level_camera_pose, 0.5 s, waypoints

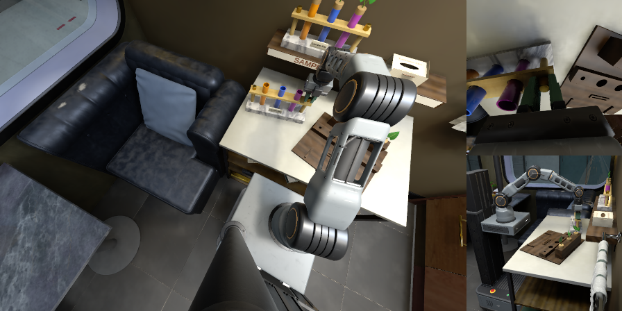R 354 572 514, 0 100 0, 96 0 -28, 18. Base. Camera 701, 0 93 37, 100 0 0
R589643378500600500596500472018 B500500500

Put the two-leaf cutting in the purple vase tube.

R589640378500600500595500470050
